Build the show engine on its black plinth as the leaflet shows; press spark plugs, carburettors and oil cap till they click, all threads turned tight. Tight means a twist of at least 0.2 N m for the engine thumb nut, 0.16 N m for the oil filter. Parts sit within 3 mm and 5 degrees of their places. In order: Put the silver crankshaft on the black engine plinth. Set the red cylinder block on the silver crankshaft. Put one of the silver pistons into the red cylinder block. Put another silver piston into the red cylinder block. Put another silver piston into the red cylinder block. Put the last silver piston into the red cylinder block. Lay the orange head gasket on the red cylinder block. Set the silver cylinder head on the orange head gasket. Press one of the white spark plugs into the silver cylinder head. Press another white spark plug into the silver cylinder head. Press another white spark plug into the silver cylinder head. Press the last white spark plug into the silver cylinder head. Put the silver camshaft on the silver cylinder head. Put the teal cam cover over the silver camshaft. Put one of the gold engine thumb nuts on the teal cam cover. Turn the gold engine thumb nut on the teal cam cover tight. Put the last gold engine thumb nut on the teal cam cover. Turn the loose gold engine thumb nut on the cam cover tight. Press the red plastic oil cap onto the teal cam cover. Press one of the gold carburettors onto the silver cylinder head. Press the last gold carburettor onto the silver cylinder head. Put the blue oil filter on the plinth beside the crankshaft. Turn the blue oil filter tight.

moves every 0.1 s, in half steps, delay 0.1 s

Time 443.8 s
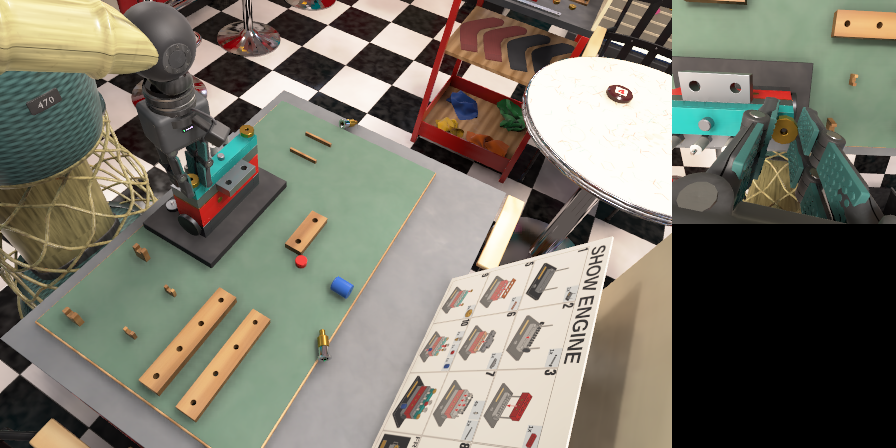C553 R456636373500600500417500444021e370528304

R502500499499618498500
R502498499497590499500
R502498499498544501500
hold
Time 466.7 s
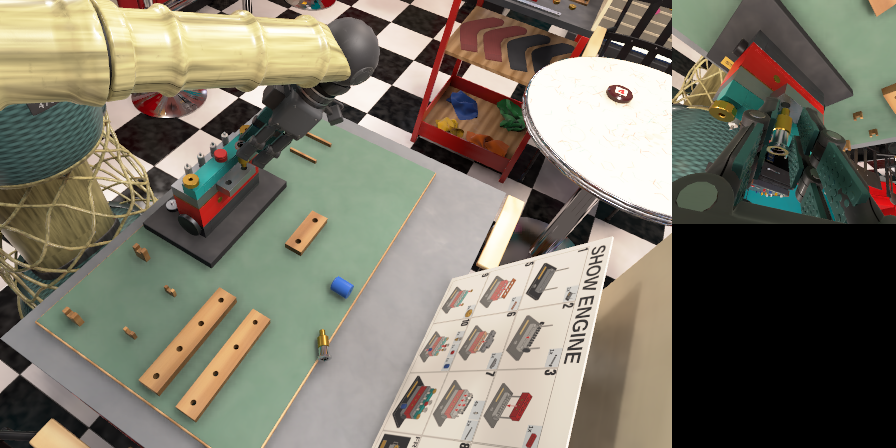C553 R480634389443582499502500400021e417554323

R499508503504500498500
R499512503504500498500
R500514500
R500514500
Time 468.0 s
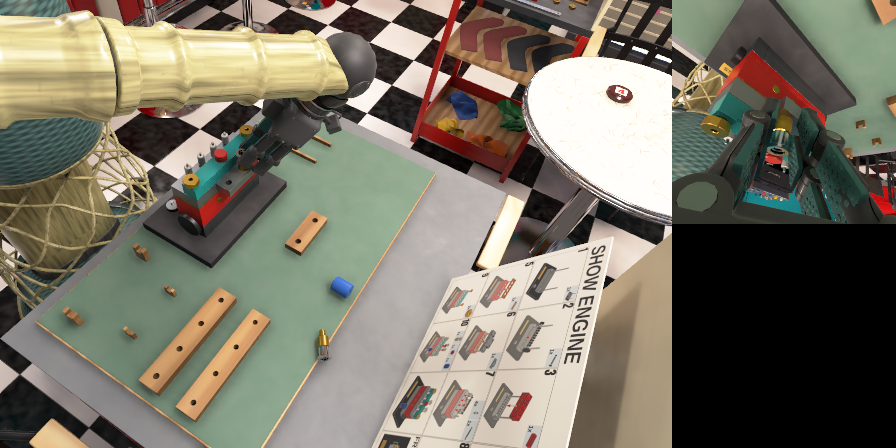C553 R480639390443582500502502400020e418557322

hold
hold
R500508500
R500504500
R500500500
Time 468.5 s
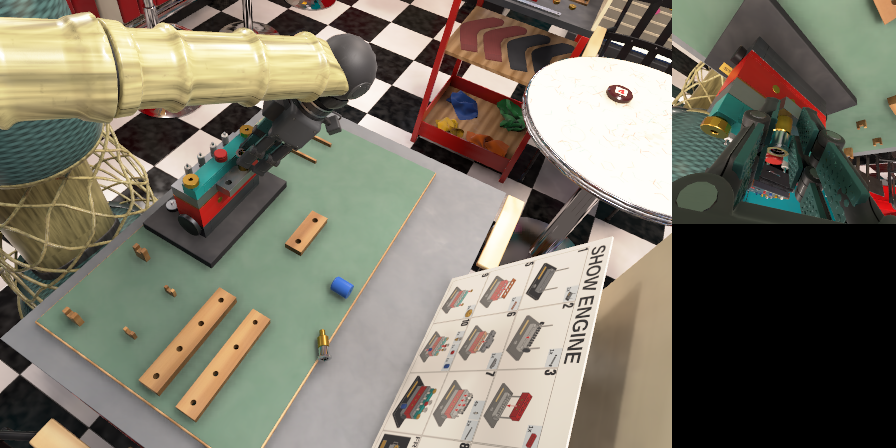C553 R480639390443582501502502400020e418557322

R500496500
R500494500
hold
hold
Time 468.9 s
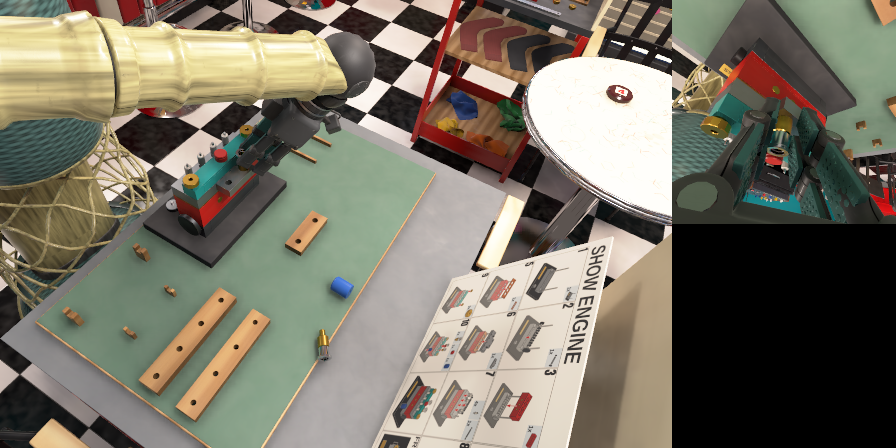C553 R480639390444583501502502400020e417557322

R500498500
R500500500500500500510
R500500500500500500509
hold
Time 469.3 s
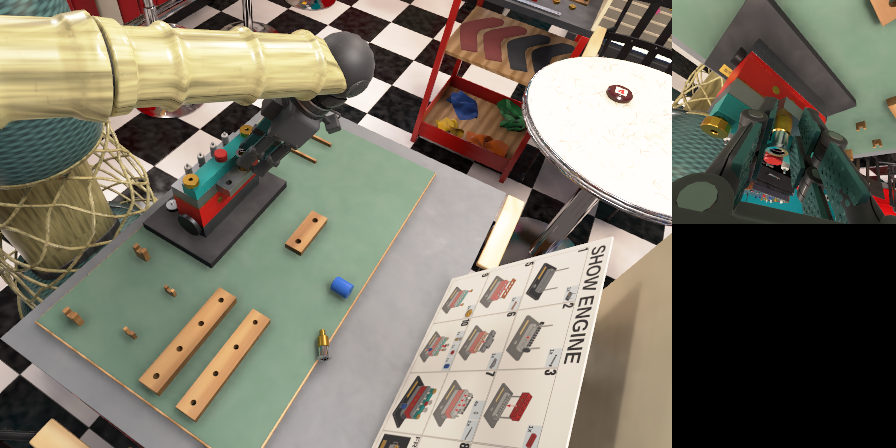C553 R480639389444583501502502400030e417556322

hold
hold
R500500500
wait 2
R500484500
R500464500
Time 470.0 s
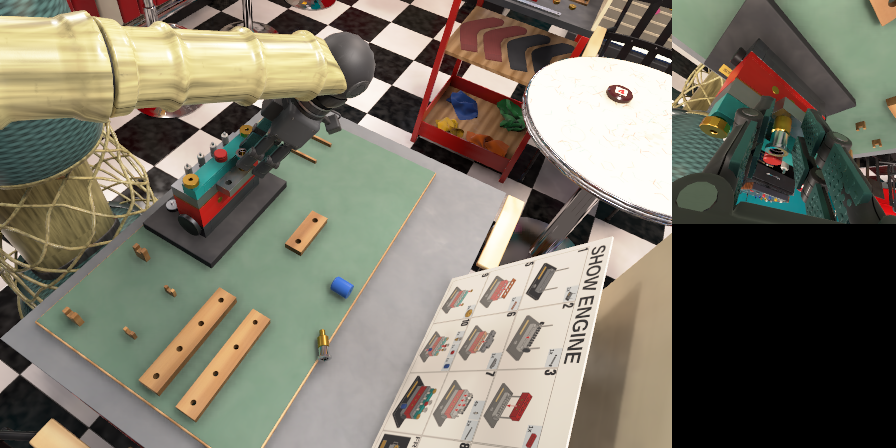C553 R480639389444583501502502400029e417556322

R502446495500502500500
R506444484500510500518
R522474454500530500500
R536510420498548501500
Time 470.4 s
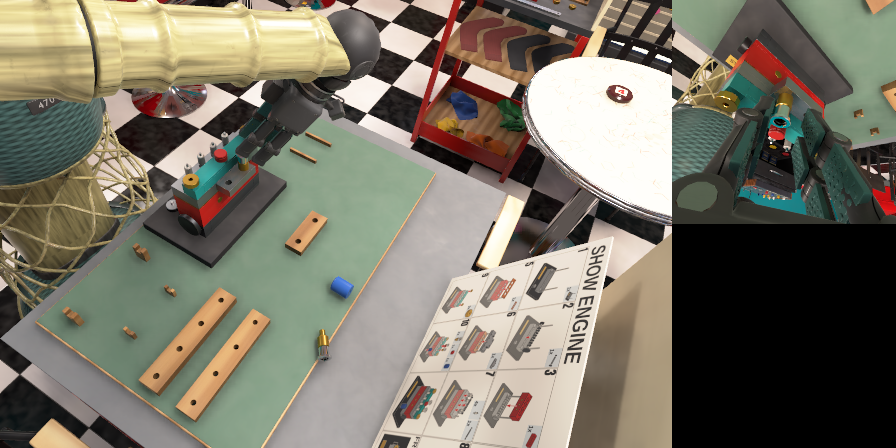C553 R481628387444583504496502400037e413552320

R544534403500558500500
R546542403500560500500
R545542405500560500500
R545542405497558499500
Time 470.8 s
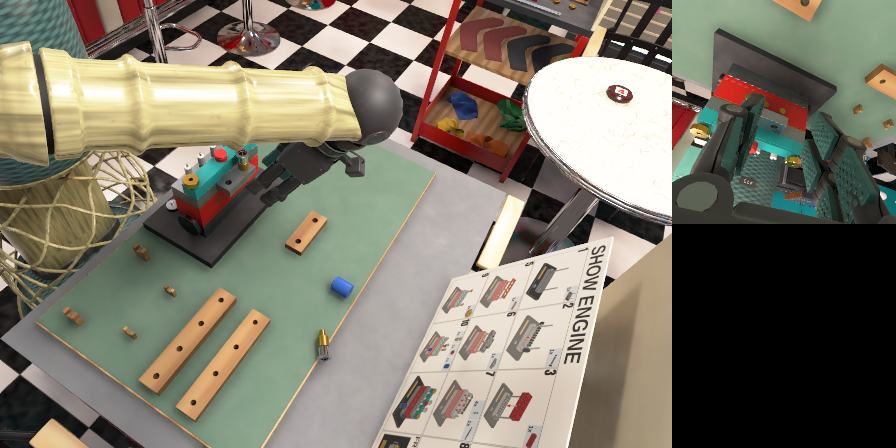C553 R490635367450583527455501411047e408559309

R545542405497558499500e475548445
R545542405497560499500e471566436
R545544405499560498500e470576434
R545544405499558498500e471562447
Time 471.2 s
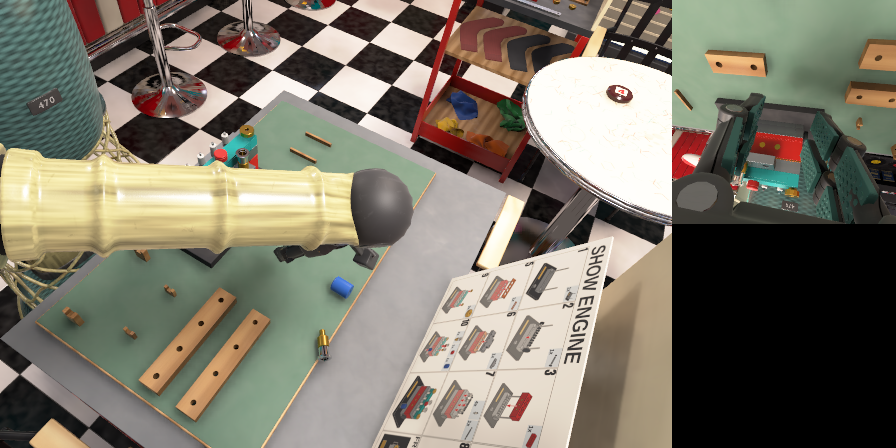C553 R500644346466583544421500439047e403572297

R547542404497558499500e472560453
R544540410497558499500e473558457
R538548421497550499500
R530552437499538498500
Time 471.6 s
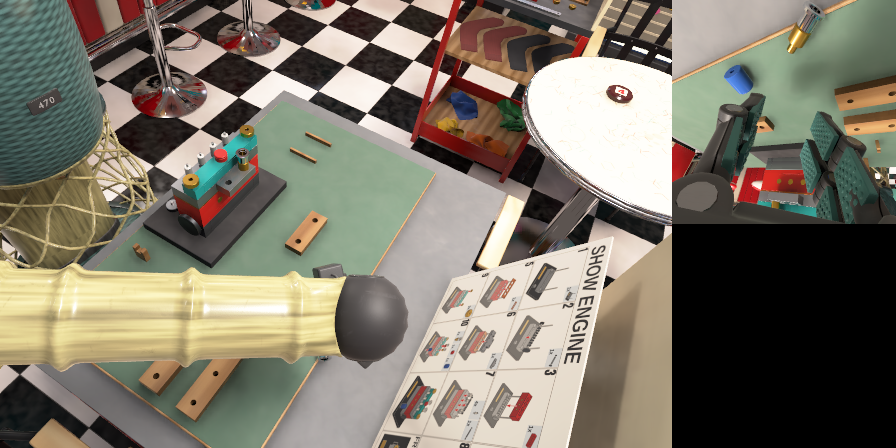C553 R510654326487584553403500477047e398583289

R516544467499522498500
R506532489497510499500
R503516501
hold
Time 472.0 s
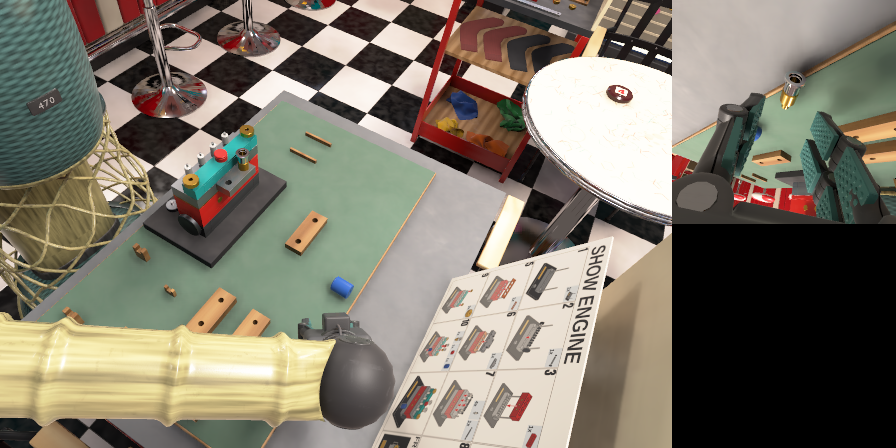C553 R513662319495584554400500491047e398587287

R501500502
hold
R500502500
R500512500503496501500
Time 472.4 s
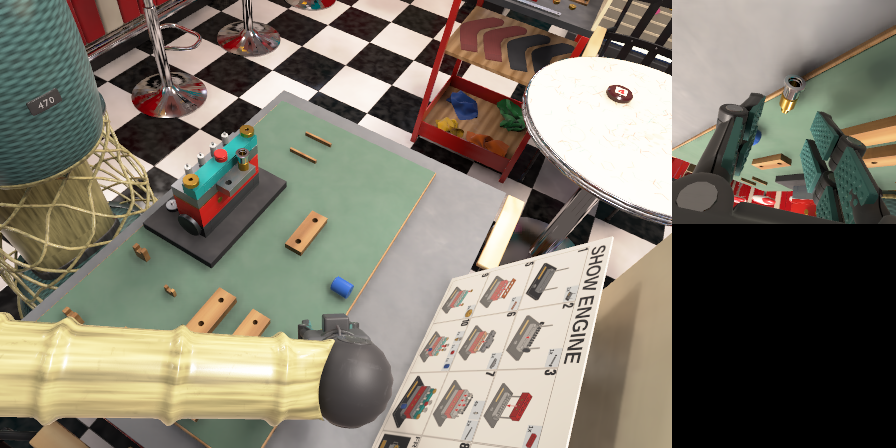C553 R513663319496584554400500491047e398587287

R500524500504494500500
R500534500
R498534501
R498526501
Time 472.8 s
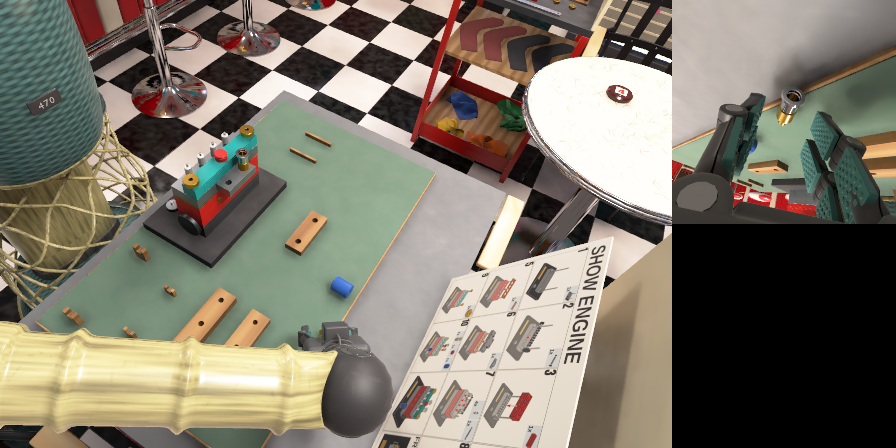C553 R513669319494583555401500489047e399592287

R500516500
R500506500500500500500
R500502500
R500500500500500500460
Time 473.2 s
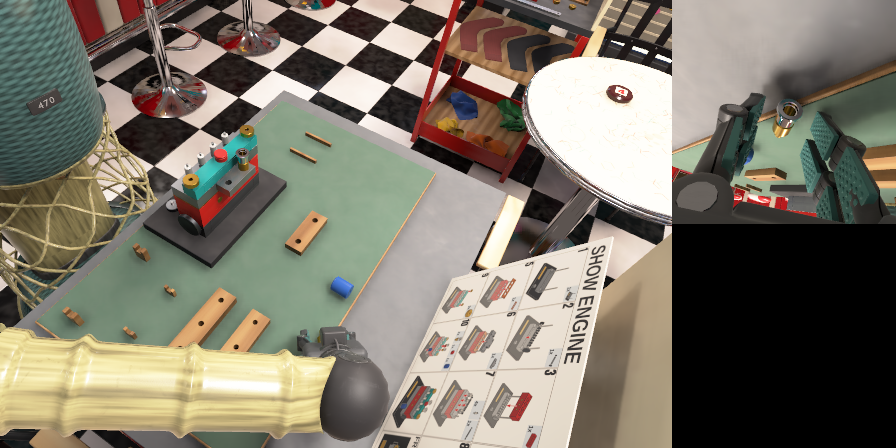C553 R513671319494583556401500489047e399593287

R501500502500500500460
R501498502500500500460
R500498500500500500476
hold
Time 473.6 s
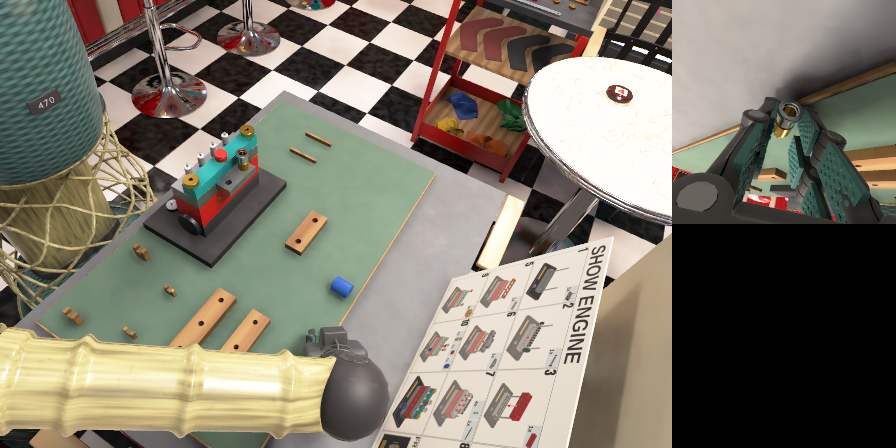C553 R513671319494583556401500489021e399593287

hold
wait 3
R501482502
R498462505497494499500
R487446516490470491500
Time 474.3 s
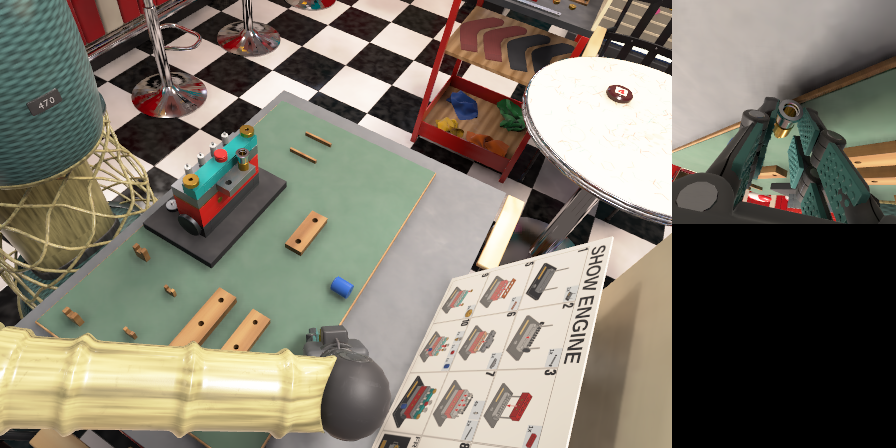C553 R513667319493583555401501487021e399591287

R476444530480446484500
R470452541474430479500
R465464545470420476500
R465472545470416476500
